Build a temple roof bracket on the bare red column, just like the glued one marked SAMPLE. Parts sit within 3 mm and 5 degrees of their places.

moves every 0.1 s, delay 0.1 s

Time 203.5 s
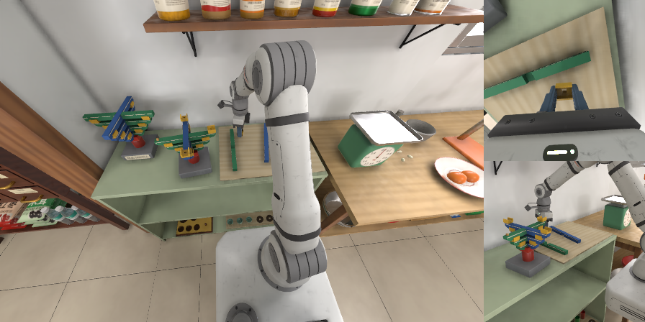C551 R502632403500600500516500599029e522528324

R493449477500486499500
R491454472499483499500
R489461471499481500500
R488467471499481500500
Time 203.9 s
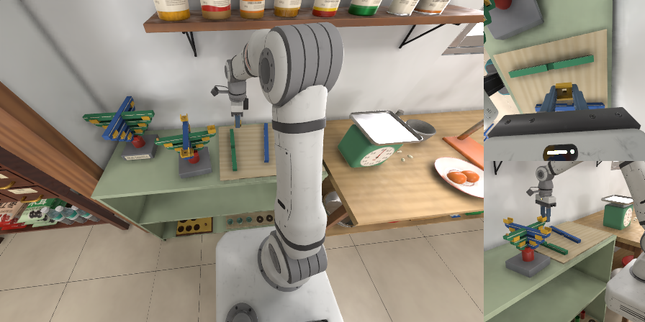C551 R499611394500600500498500600029e523519311

R487473471500481500500
R486478472500480500500
R485482473500480500500
R484484475499480500500
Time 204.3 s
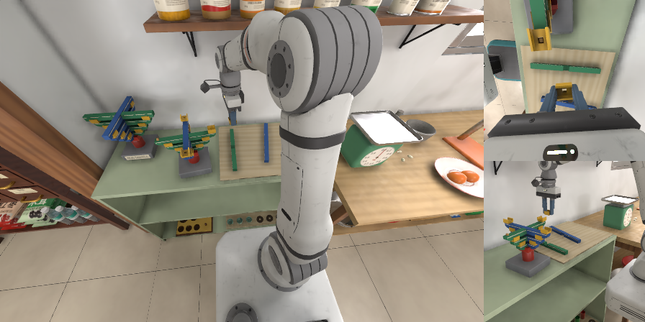C551 R494599382500600501470499596029e525514299

R482486477499480500500
R481487478500480500500
R480489480500481500500
R480491481500481500500
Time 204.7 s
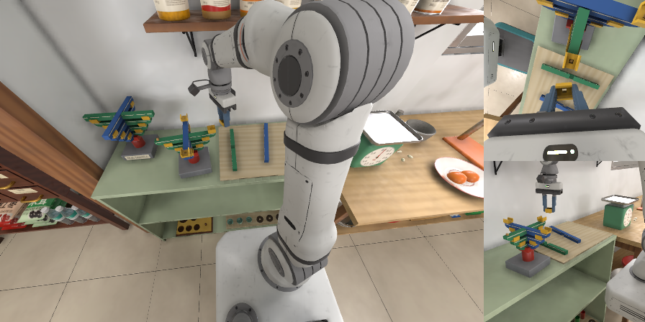C551 R487593372500600500444500583029e525512291

R479493482499480500500
R477493483499480500500
R475494485500480500500
R474496487500481500500
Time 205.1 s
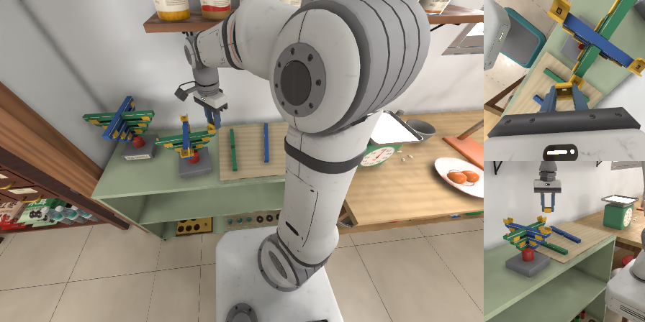C551 R478590365500600500423500564029e524511287

R474497488500481500500
R473498489500480500500
R471498491500480501500
R469499493500480501500
